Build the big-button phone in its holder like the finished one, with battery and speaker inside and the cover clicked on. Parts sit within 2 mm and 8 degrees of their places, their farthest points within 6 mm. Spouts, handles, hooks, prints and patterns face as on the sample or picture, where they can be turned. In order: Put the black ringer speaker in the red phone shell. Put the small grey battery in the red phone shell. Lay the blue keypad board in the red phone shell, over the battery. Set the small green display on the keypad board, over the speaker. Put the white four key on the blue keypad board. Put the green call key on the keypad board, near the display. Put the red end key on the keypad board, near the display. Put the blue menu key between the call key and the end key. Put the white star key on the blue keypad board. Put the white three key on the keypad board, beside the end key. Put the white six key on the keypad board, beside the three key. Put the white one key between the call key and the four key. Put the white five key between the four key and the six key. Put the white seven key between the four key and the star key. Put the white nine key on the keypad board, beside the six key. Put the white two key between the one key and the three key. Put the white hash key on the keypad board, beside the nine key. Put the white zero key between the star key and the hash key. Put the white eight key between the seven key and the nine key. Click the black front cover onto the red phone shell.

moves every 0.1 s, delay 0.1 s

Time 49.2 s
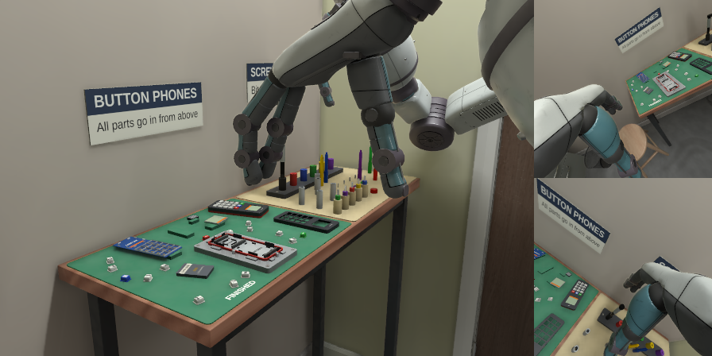C514 R521521517500600501413499549119t521486652i530630654m506630655e614543553 L515527356500600499587500451119t521513652i530370654m506370654e592548279

hold
Li499500500m500502500
Li497500500m500524498
Li494500500m500554482
Li493500499m502565454
Lm503546449
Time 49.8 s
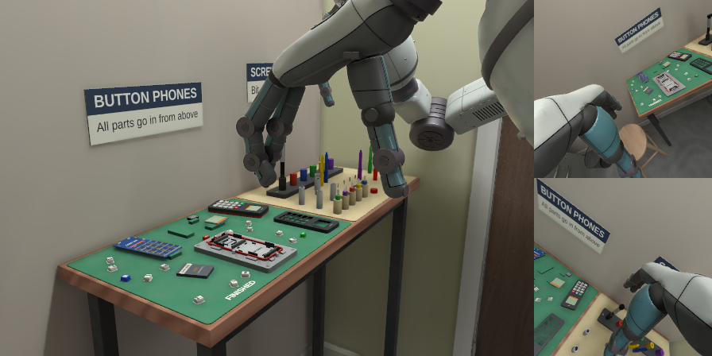C514 R521521517500600501413499549119t521486652i530630654m506630655e614543553 L515527356500600499587500451114t521514652i528371653m506387653e592548279

Lm502519465
hold
Lm500502492
Li500501500m500501494
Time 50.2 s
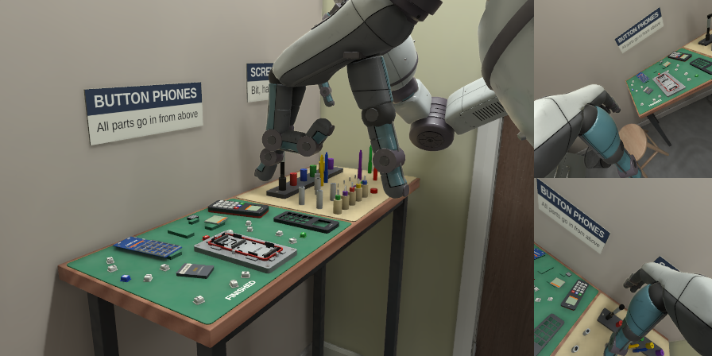C514 R521521517500600501413499549119t521486652i530630654m506630655e614543553 L515527356500600499587500451084t521514652i522374654m508445600e592548279

L499501503500501500500t500497501i500504501m500500496
L497503507500502500500t500493501i500506500
L493506515499505500500t500490501i499506499
L488509525499509501500t500490501i500507499
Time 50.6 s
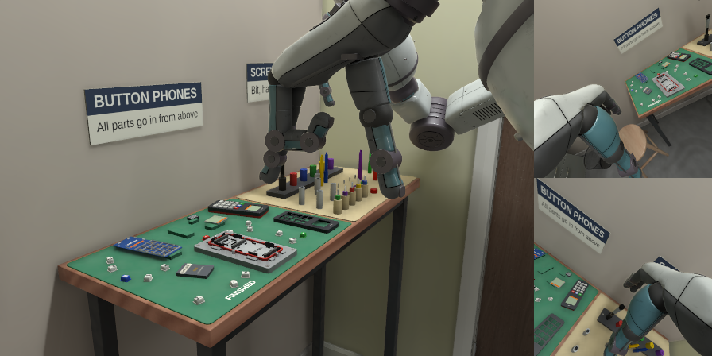C514 R521521517500600501413499549119t521486652i530630654m506630655e614543553 L514527357500600499587500450077t522510653i522381656m508446593e592548279

L484512532499512501500t500490500i500508499
L482514537500513501500t500490500i500509500
L481515539500514501500t500489500i500510496
L481515540500514502500t500491499i501510490
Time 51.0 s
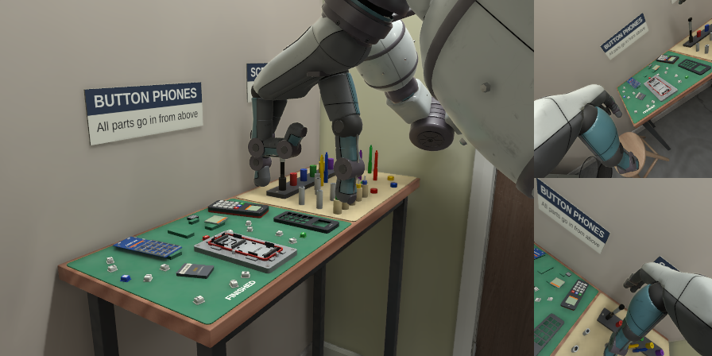C514 R521521517500600501413499549119t521486652i530630654m506630655e614543553 L509532369499600498578499438057t522497653i522392655m508446593e584542278

L482515540500514502500t500490493i502509485
L482514540500514502500t501490486i502508485
L481514540500515502500t502490483i502509491
L481514541501515502500t502494487i502509496
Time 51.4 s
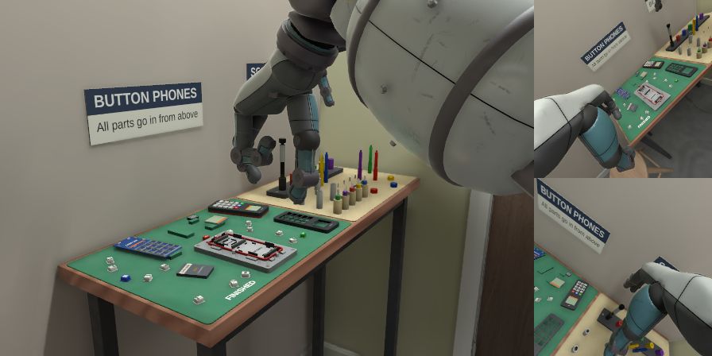C514 R521521517500600501413499549119t521486652i530630654m506630655e614543553 L501538385497600496565499424036t522483647i524406639m508446593e572530277

L484513536501513502500t501493493i501510499e470457502
L488510527501509502500t500492497i500505500e478461501
L491507520501507501500t500490499i500504500e483484506
L491506518502506501500e486512513
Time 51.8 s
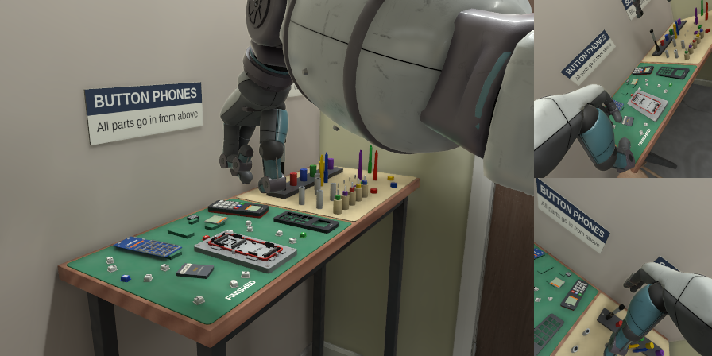C514 R521521517500600501413499549119t521486652i530630654m506630655e614543553 L495543398495600495551499414021t524473634i526417635m508446593e559511278

L490508521502507501500t500498500e485537522
L487510526501510501500t500499500i500501500e481548532
L485513533500512501500t500498500e475547541
L483514538499513502500t500500499i500502499
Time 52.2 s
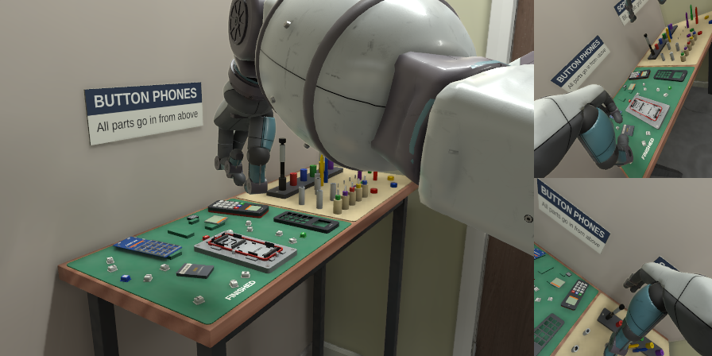C514 R521521517500600501413499549119t521486652i530630654m506630655e614543553 L491546406493600498541501409014t524467633i526419635m508446593e553522286

L482514540499514502500t501495498i501507498m500500497
L483514540500514502500t501500500i500501500m501500500
L483515539500514502500t500496499i500503499m500500499
L482515539500514502500t499501501i499496501m500500502
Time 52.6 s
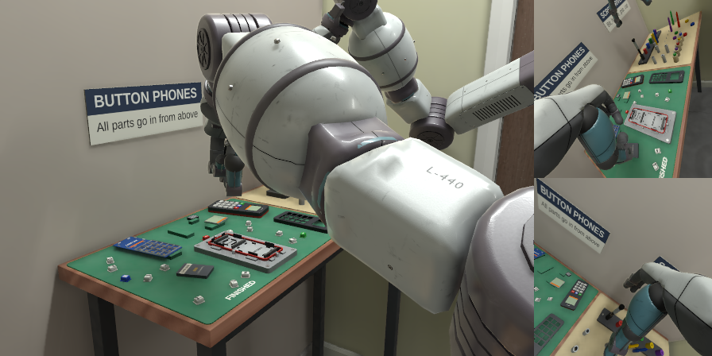C514 R521521517500600501413499549119t521486652i530630654m506630655e614543553 L484552422491600498523500403009t525463632i526423634m508446591e542536304

L482514539501514502500m500500501
L482515539501514502500
L482515538500514502500
L482515539500514502500
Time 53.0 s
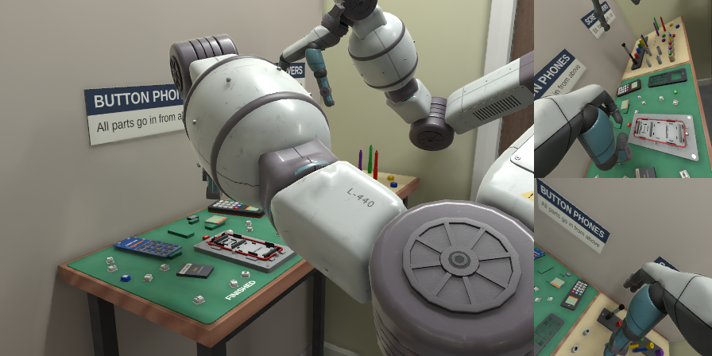C514 R521521517500600501413499549119t521486652i530630654m506630655e614543553 L476559438489599500504501400011t524464633i526420635m509446593e534543322

L482514539501513502500
L483515539501513502500
L483515538501514503500
L482515539501514503500
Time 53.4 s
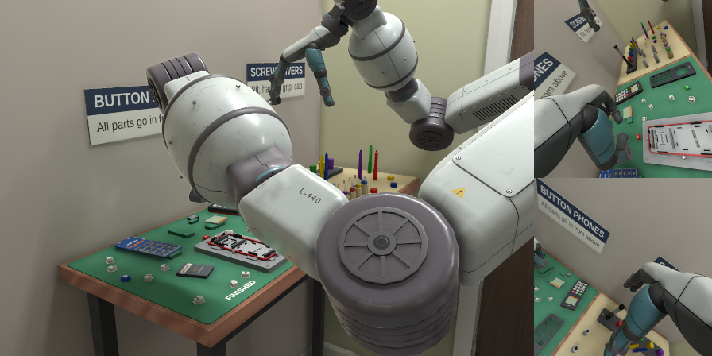C514 R521521517500600501413499549119t521486652i530630654m506630655e614543553 L469565454488599503484501401011t524464633i526419635m509446593e527547340

L482515539501514502500
L482515539500514502500
L483514537500513502500
L484512533501512502500
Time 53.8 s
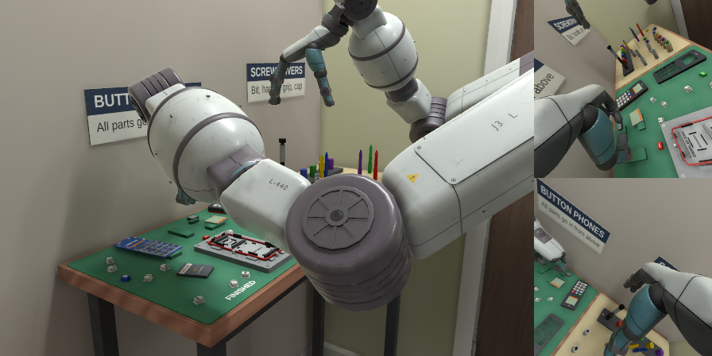C514 R521521517500600501413499549119t521486652i530630654m506630655e614543553 L462571469486599506465501407011t524464633i526419635m509446593e522546359

L487510528501510502500
L491508520501507501500
L495504512500504501500
L497502505
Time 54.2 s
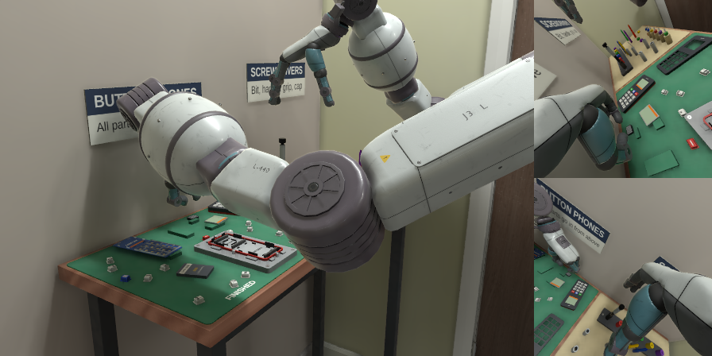C514 R521521517500600501413499549119t521486652i530630654m506630655e614543553 L456575481486599509451501413011t524464633i526419635m509446593e519544375

hold
hold
hold
hold
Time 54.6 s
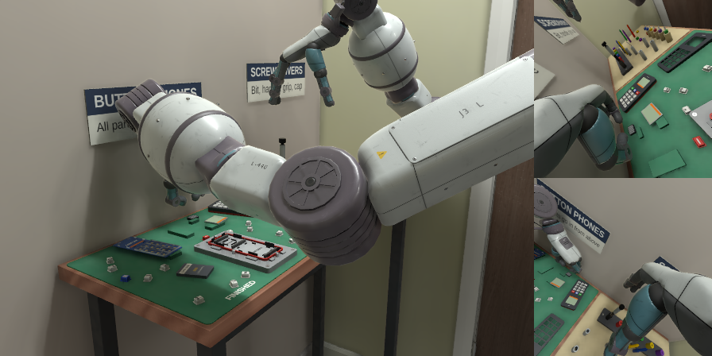C514 R521521517500600501413499549119t521486652i530630654m506630655e614543553 L455576482486599509450501413011t524464633i526419635m509446593e519543377

L502506502
L504511505
L505517506
L503516505
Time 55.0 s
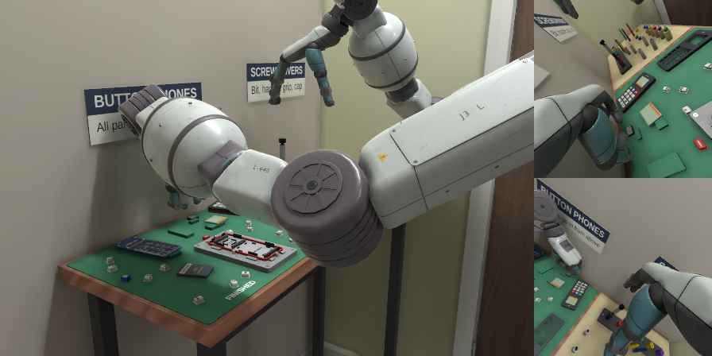C514 R521521517500600501413499549119t521486652i530630654m506630655e614543553 L456579484486599509450501413011t524464633i526419635m509446593e519544377

L502515503
L501512501500499501500
L500510500
L500507499
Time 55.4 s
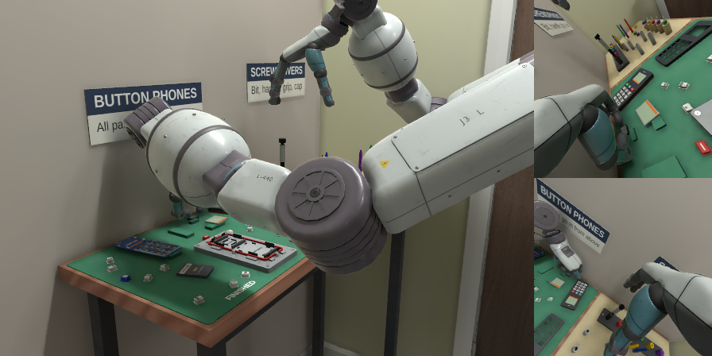C514 R521521517500600501413499549119t521486652i530630654m506630655e614543553 L457585485485598509451500413011t524464633i526419635m509446593e521547378

hold
hold
Lt500498500i500501500
Lt500495500i500505500
hold
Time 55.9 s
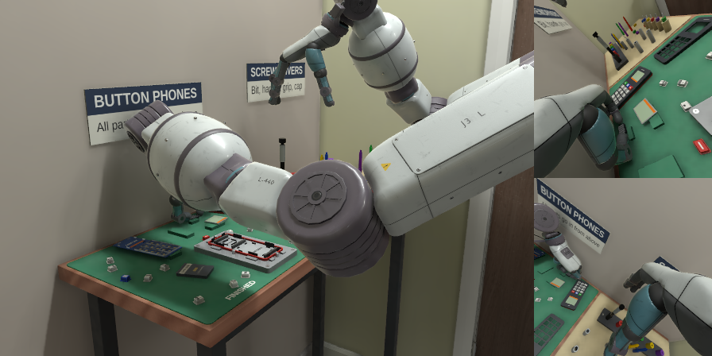C514 R521521517500600501413499549119t521486652i530630654m506630655e614543553 L457586485485598509451500413011t524464633i526419635m509446593e521547377

Li500505500
Lt500502500i500502500
Lt500501499i500502499m500500499
Lt501499498i501502498m500501496
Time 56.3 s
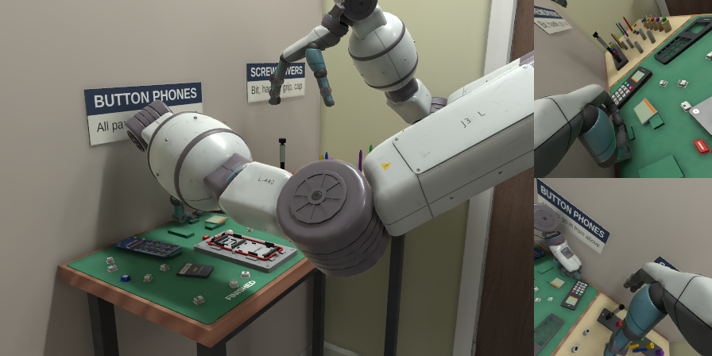C514 R521521517500600501413499549119t521486652i530630654m506630655e614543553 L457586485485598509451500413006t524461633i526424636m509446593e521547377

Lt501497499i501504499
Lm500500496
Lm500500496
Lt500496499m500500496
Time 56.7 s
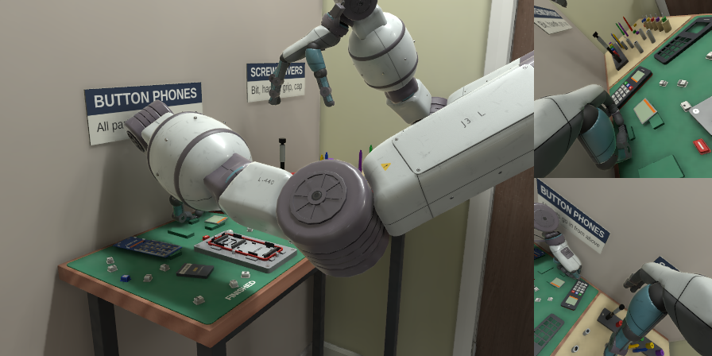C514 R521521517500600501413499549119t521486652i530630654m506630655e614543553 L457586485485598509451500413006t524462633i527425635m509446589e521547377

Lm500500496
L500499500m500500496
L500498500
L500495500m500499498
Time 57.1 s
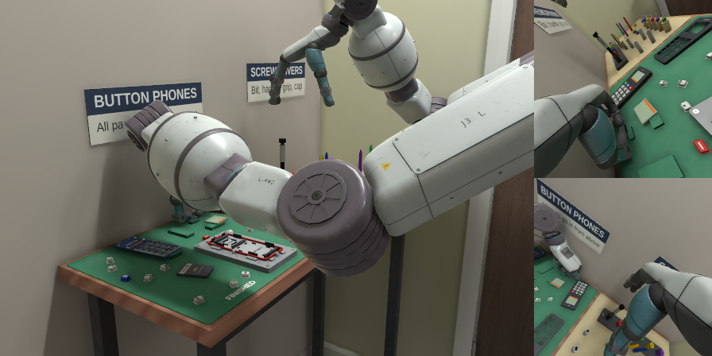C514 R521521517500600501413499549119t521486652i530630654m506630655e614543553 L457586485485598509451500413005t524462633i527425636m509446583e521547377

L500492500
L502489498
L505488492
L510488482
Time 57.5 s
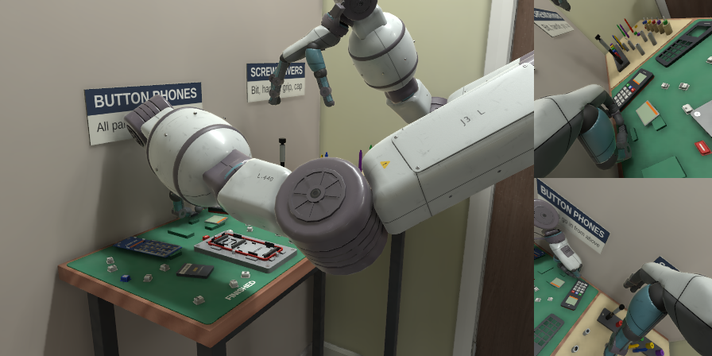C514 R521521517500600501413499549119t521486652i530630654m506630655e614543553 L457583485485598509451500413006t524462633i527425636m509445581e521547377

L517488470
L523490460
L528493454500499499500
L530496451e515506443
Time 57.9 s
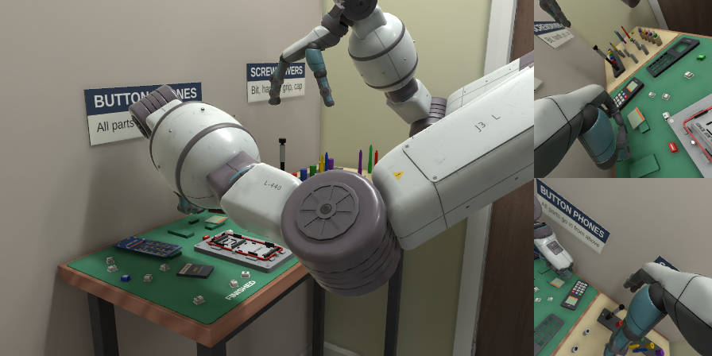C514 R521521517500600501413499549119t521486652i530630654m506630655e614543553 L464578474484598509451500413006t524462633i527425636m509445581e523549364

L529499450e517503442
L527502454500500499500
L524504460
L519505470
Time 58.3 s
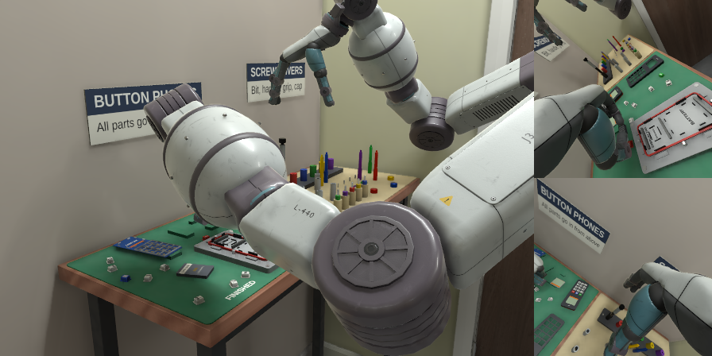C514 R521521517500600501413499549119t521486652i530630654m506630655e614543553 L475577455484598509452500412006t524462633i527425636m509445581e529551342

L512507480500500499500
L506507489
L502504495
hold
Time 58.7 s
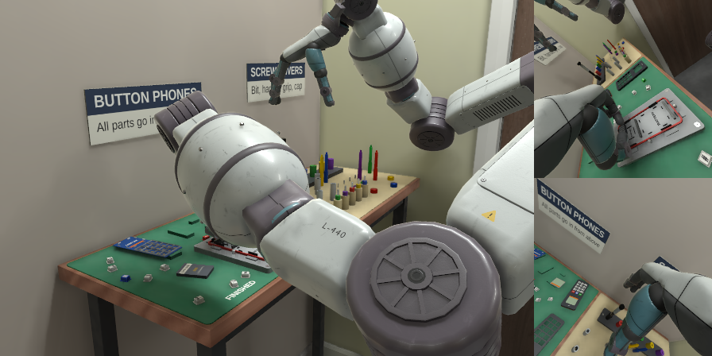C514 R521521517500600501413499549119t521486652i530630654m506630655e614543553 L481579445485598509452501412006t524462633i527425636m509445581e534551331

hold
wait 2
L501501499
L502502498
L502503498
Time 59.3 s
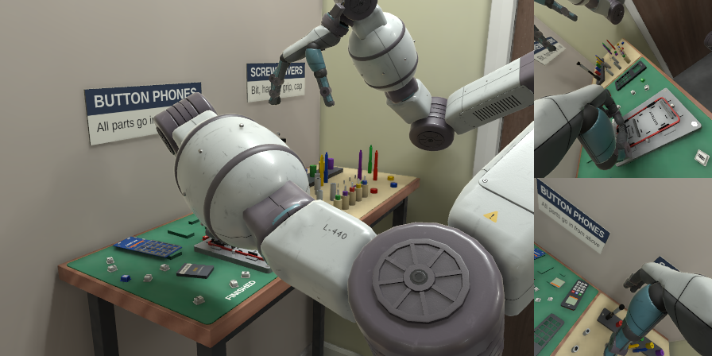C514 R521521517500600501413499549119t521486652i530630654m506630655e614543553 L481579445485598509452501412006t524462633i527425636m509445581e534551331

L501503498
hold
L500501500
hold
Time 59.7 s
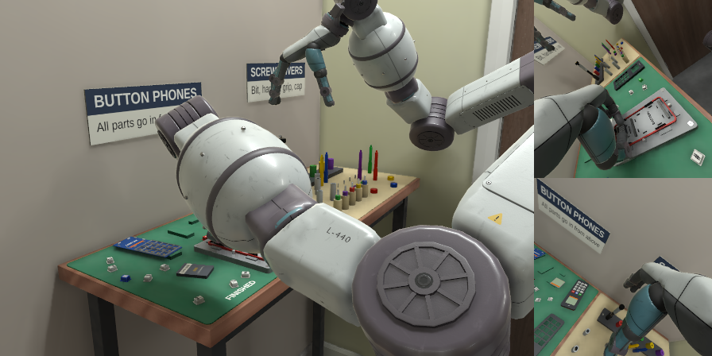C514 R521521517500600501413499549119t521486652i530630654m506630655e614543553 L482581444485598509452501412006t524462633i527425636m509445581e535551330

L500501500t500497499
Lt500499500i500501500
Lt500501500i500499500
hold
Lt500502500i500498500
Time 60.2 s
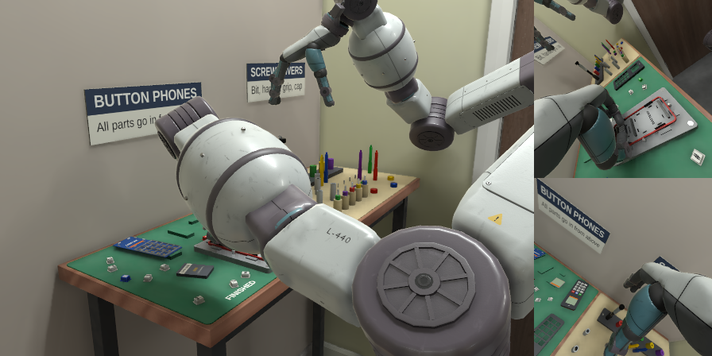C514 R521521517500600501413499549119t521486652i530630654m506630655e614543553 L482581444485598509452501412006t524462633i527425636m509445581e535551330

Li499496500m500501505
Lt501500500m500500507
Lt500499500m500500508
Lt500499500m500500506
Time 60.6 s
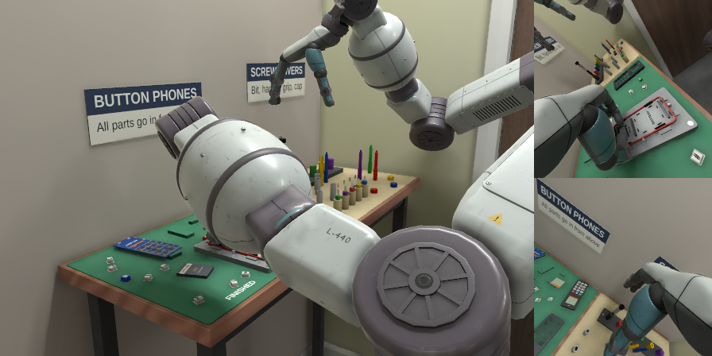C514 R521521517500600501413499549119t521486652i530630654m506630655e614543553 L482581444485598509452501412009t524463633i526421636m509446587e535551330

Li500501500m500500504
hold
Lm500500501
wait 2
L500498500
L500496500
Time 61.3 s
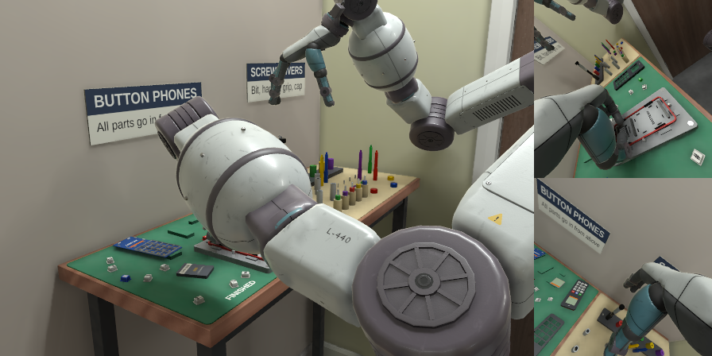C514 R521521517500600501413499549119t521486652i530630654m506630655e614543553 L482581444485598509452501412008t524462633i526422636m509446592e535551330

L500493500
L500491499t500501500i500498499
L497491494499498499500t500505500i499495499
L492493486498495497500t500509501i499492500
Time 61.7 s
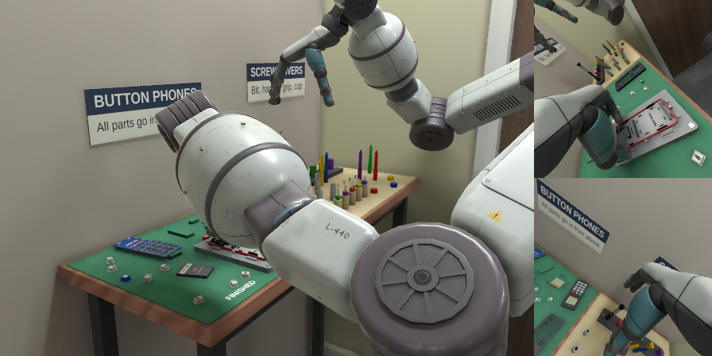C514 R521521517500600501413499549119t521486652i530630654m506630655e614543553 L482578444485598509452501412009t524463633i526420635m509446592e534551330

L484496471497490494500t500510500i499491500
L478499459496486492500
L477502454496485492500
L479505459497486492500
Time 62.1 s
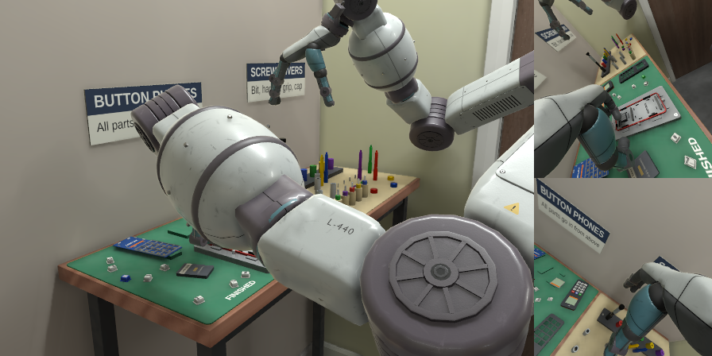C514 R521521517500600501413499549119t521486652i530630654m506630655e614543553 L475576431493600503466500406024t524473633i525411635m509446592e535547324

L484508470497489494500
L490508481498493497500
L496505491499497499500
L499502497
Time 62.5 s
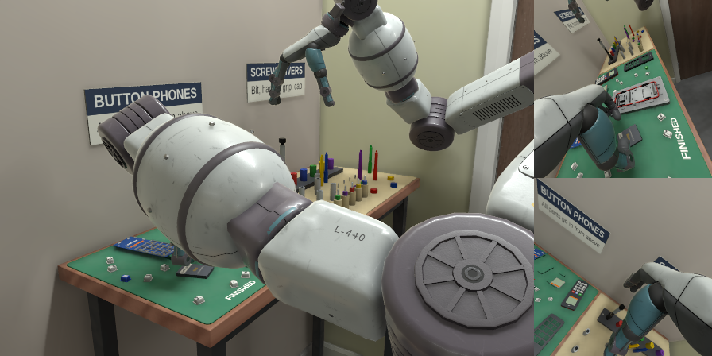C514 R521521517500600501413499549119t521486652i530630654m506630655e614543553 L470579420499600499479499402025t524474633i525410635m509446592e537545318

hold
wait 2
L501504499
L502507498
L502510497
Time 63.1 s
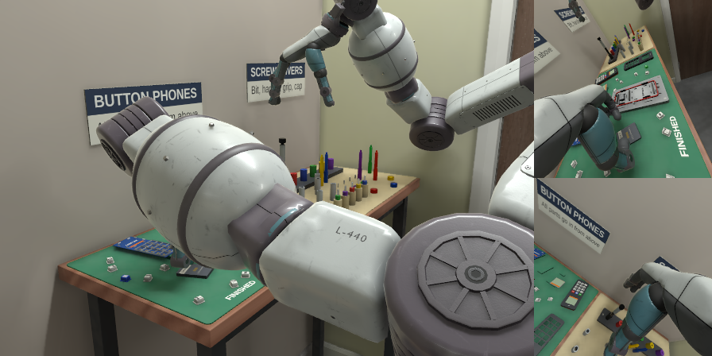C514 R521521517500600501413499549119t521486652i530630654m506630655e614543553 L470580420499600499479499402025t524474633i525410635m509446592e537545318

L501510498
L501509499
L501508500
L500506500
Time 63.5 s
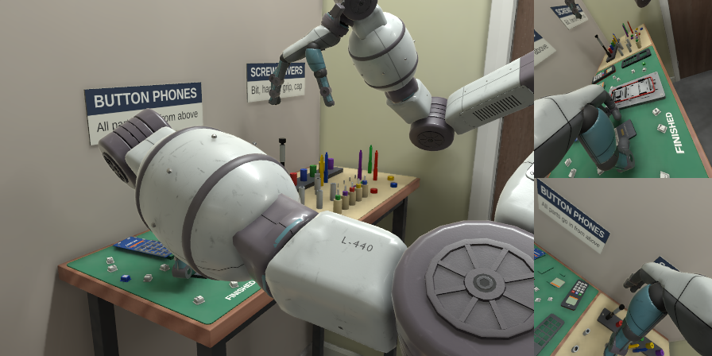C514 R521521517500600501413499549119t521486652i530630654m506630655e614543553 L470584419499600499479499402025t524474633i525410635m509446592e539546317

L500504500
hold
Lt500498500i500502500
Lt500495500i500505500
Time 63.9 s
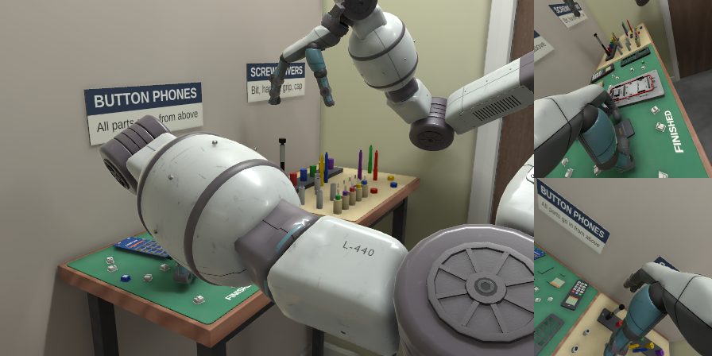C514 R521521517500600501413499549119t521486652i530630654m506630655e614543553 L471585419500600499479499402025t524474633i525410635m509446592e539546317

hold
Lt500496500i501505500
Li501505500
Lt500498500i501505500
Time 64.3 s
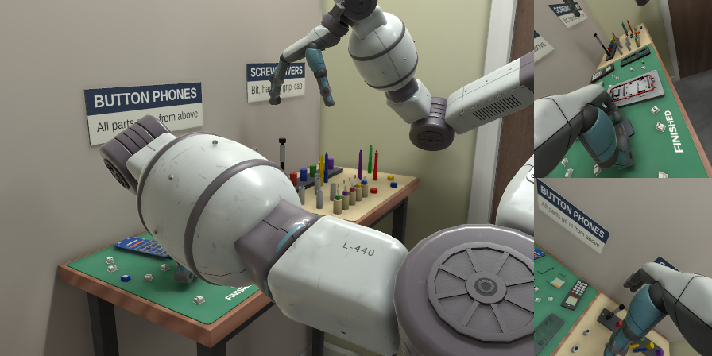C514 R521521517500600501413499549119t521486652i530630654m506630655e614543553 L471585419499600499479499402018t524469633i525416635m509446592e539546317

Lt500499498i500504498m500500499
Lt501493497i501508496m500500496
Lt502489496i502511495
Lt501489496m500500496
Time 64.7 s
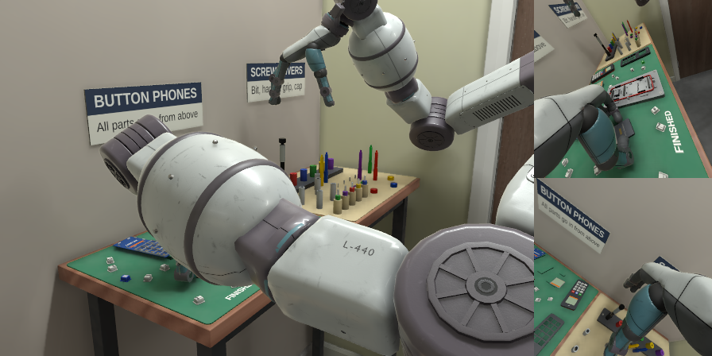C514 R521521517500600501413499549119t521486652i530630654m506630655e614543553 L471585419499600499479499402017t524469633i526417635m509446591e539546317

L500501500t501487496i502514495m500500496
Lm500500496
Lt501487495m500500496
hold
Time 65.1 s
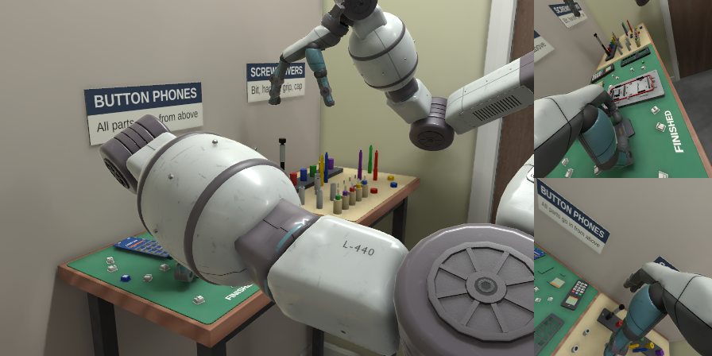C514 R521521517500600501413499549119t521486652i530630654m506630655e614543553 L471585419499600499479499402017t524469634i525417636m509446585e539546317

L500500500m500500496
L500498500
L500495500
L500492500m500499498
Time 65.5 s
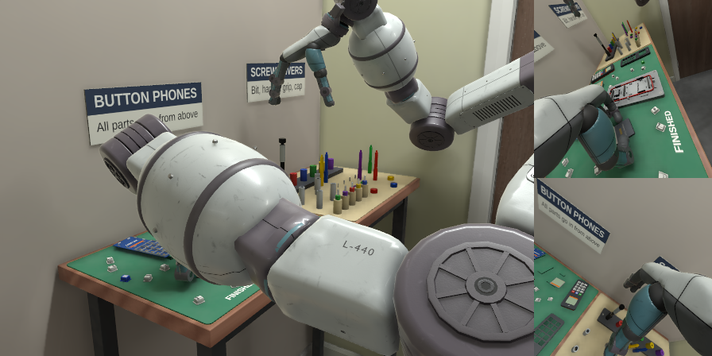C514 R521521517500600501413499549119t521486652i530630654m506630655e614543553 L471585419499600499479499402017t525469634i525417636m509446581e539546317

L501491500500498500500
L502492501500494500500
L504493502500486500500e506495487
L506494504500476500500
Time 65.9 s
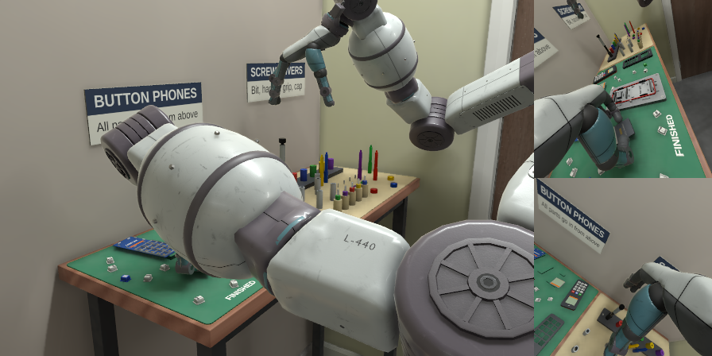C514 R521521517500600501413499549119t521486652i530630654m506630655e614543553 L471582419499600499481499402017t525469634i525417636m509445579e539545316

L508494505500468500500
L510495507501464500500
L511495507501462500500
L511496508500461500500
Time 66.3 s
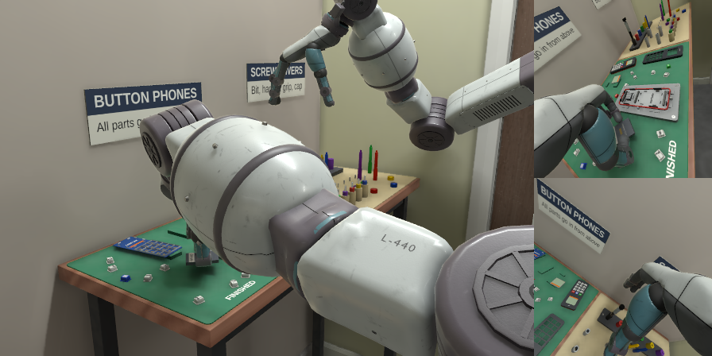C514 R521521517500600501413499549119t521486652i530630654m506630655e614543553 L474580421500600499522499402017t525469634i525417636m509445579e544544308

L511496508500461501500
L511496509500461501500
L511498508500460501500e508528517
L511498508500460501500
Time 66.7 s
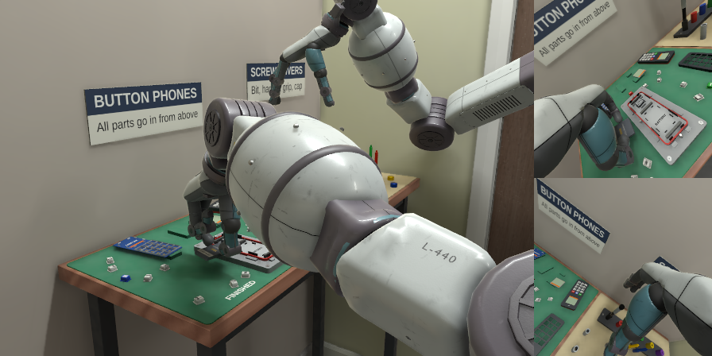C514 R521521517500600501413499549119t521486652i530630654m506630655e614543553 L478578424500600499569499428017t525469634i525417636m509445579e548547307

L512499508499461500500
L511499508499461500500
L511500509499461500500
L511501509498460500500
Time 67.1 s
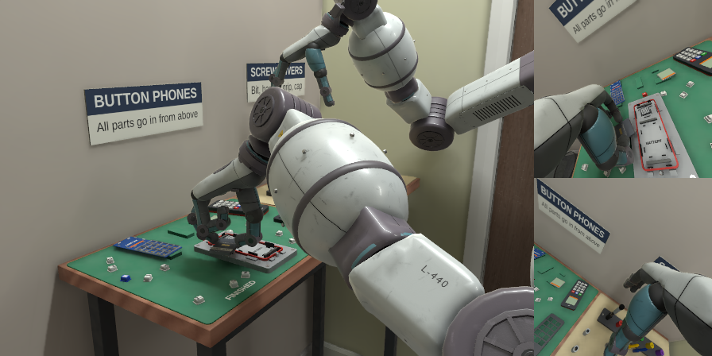C514 R521521517500600501413499549119t521486652i530630654m506630655e614543553 L483577427500600501597500474017t525469634i525417636m509445579e550560319

L510500508498466500500
L508501506498477500500
L505500504498485500500
L504500504498489500500e490497514
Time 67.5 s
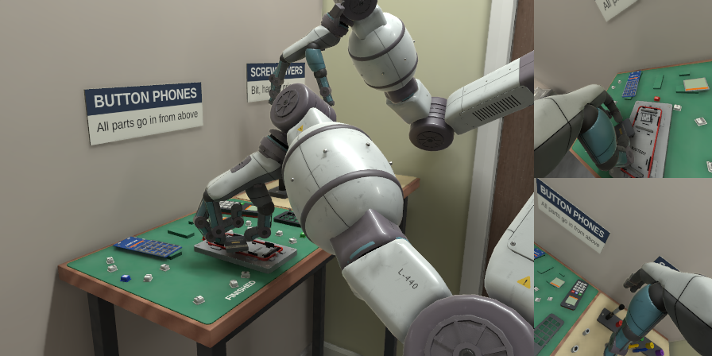C514 R521521517500600501413499549119t521486652i530630654m506630655e614543553 L486577430500600501598500520017t525469634i525417636m509445579e549570336

L503498507499490500500e468466494
L503499505499489500500e451438479
L502500500499488499500e449428478
L503501500500488498500e456434487
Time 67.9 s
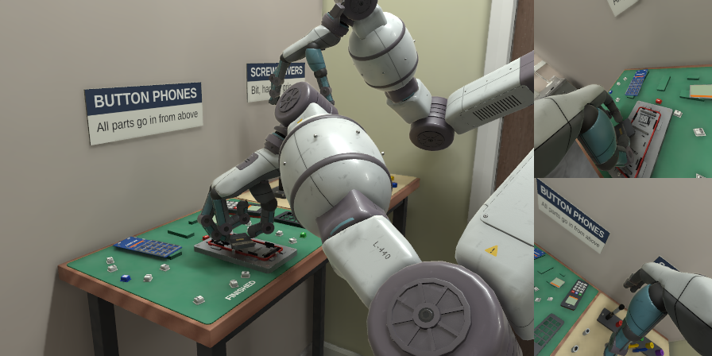C514 R521521517500600501413499549119t521486652i530630654m506630655e614543553 L488577432498600500594502535017t525469634i525417636m509445579e538559336

L503500501501488499500e462439496
L504500502500487499500e468445503
L504500502500487499500e473450508
L503499503500487498500e476455511
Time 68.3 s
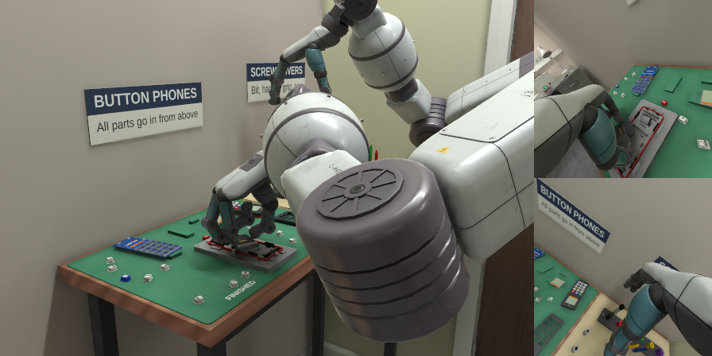C514 R521521517500600501413499549119t521486652i530630654m506630655e614543553 L489578432498600500586502551017t525469634i525417636m509445579e523535333

L503500502500488498500e480461513
L504499504500485499500e480460518
L506500505500480499500e479457525
L506501505500479499500e482463525
